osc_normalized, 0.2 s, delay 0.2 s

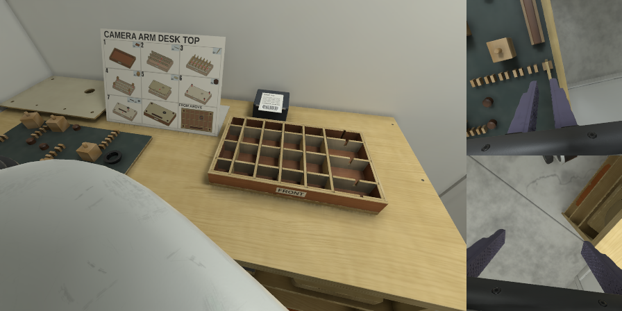R 335 -368 161, 0 0 -100, 53 85 0, 128. L -23 700 104, 0 -1 -100, -91 -41 1, 20. Base. Head 41 46. Camera 130 53 456, 52 46 -72, 66 -75 0

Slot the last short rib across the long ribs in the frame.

[0.000, 0.000, 0.000, 0.000, 0.000, 0.000, -1.00, -0.023, 0.032, -0.087, 0.000, 0.000, 0.000, 0.69, 0.000, 0.000, 0.000, 0.000, 0.000]
